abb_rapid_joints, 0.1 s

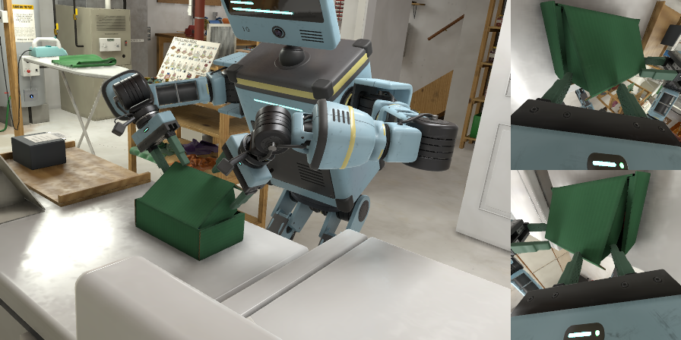R joints 108 32 -69 95 108 -75 50, 508 -30 136, -13 64 -76, 14 -75 -65, 52. L joints 123 49 -91 98 127 -68 33, 509 138 135, -12 -64 -76, -13 -75 65, 82. Torso joints 386. Base. Camera 1234 808 517, -73 -60 -33, -65 76 7
T_ROB_R: MoveAbsJ [107.6,32.0,-68.7,95.1,108.0,-75.0,49.8], vmax, fine, tool0;
T_ROB_R: g_MoveTo 52.2;
T_ROB_L: MoveAbsJ [123.2,48.7,-90.6,97.5,126.6,-68.4,33.3], vmax, fine, tool0;
T_ROB_L: g_MoveTo 82.3;
Set_torso [386.0];
Set_base [0.0,0.0,0.0];

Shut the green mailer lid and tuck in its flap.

T_ROB_R: MoveAbsJ [107.5,31.9,-68.7,95.0,108.0,-74.8,49.6], vmax, fine, tool0;
T_ROB_R: g_MoveTo 51.8;
T_ROB_L: MoveAbsJ [123.8,48.8,-89.1,97.4,126.6,-70.1,29.7], vmax, fine, tool0;
Set_base [0.0,0.1,0.0];
